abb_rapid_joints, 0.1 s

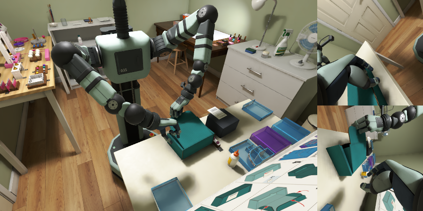R joints 120 12 32 83 -18 -22 -101, 583 33 152, 45 24 -86, -24 96 14, 14, tips 12 21 105, 12 58 105, 6 37 62, -8 34 56. L joints 139 27 9 124 -11 -12 -93, 413 142 84, 9 2 -100, -15 99 1, 14, tips 12 -21 104, 13 -57 105, 5 -37 63, -8 -34 55. Torso joints 741. Base. Camera 946 -196 670, -71 31 -63, 41 91 0
T_ROB_R: MoveAbsJ [119.8,11.6,32.4,82.9,-17.9,-21.9,-100.7], vmax, fine, tool0;
T_ROB_R: g_MoveTo 13.9;
T_ROB_R: Set_thumb [12.4,20.8,104.7];
T_ROB_R: Set_index [12.4,57.9,104.9];
T_ROB_R: Set_middle [5.7,36.6,61.7];
T_ROB_R: Set_ring [-8.3,33.9,55.6];
T_ROB_L: MoveAbsJ [139.3,27.5,8.6,123.8,-10.7,-12.2,-93.3], vmax, fine, tool0;
T_ROB_L: g_MoveTo 13.6;
T_ROB_L: Set_thumb [12.4,-20.9,104.1];
T_ROB_L: Set_index [12.7,-57.3,105.0];
T_ROB_L: Set_middle [4.9,-36.7,62.6];
T_ROB_L: Set_ring [-8.2,-33.8,55.4];
Set_torso [740.6];
Set_base [0.0,0.0,0.0];

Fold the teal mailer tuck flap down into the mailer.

T_ROB_R: MoveAbsJ [119.9,11.6,32.4,83.1,-17.9,-21.8,-100.8], vmax, fine, tool0;
T_ROB_R: Set_thumb [12.5,20.8,104.7];
T_ROB_R: Set_index [12.2,57.8,104.9];
T_ROB_R: Set_middle [5.7,36.4,61.4];
T_ROB_R: Set_ring [-8.3,34.2,55.6];
T_ROB_L: MoveAbsJ [135.0,27.3,8.6,123.2,-11.5,-10.2,-94.8], vmax, fine, tool0;
T_ROB_L: g_MoveTo 13.2;
T_ROB_L: Set_thumb [12.2,-20.8,104.0];
T_ROB_L: Set_index [12.6,-57.2,105.0];
T_ROB_L: Set_middle [4.7,-37.1,63.0];
T_ROB_L: Set_ring [-8.2,-33.9,54.8];
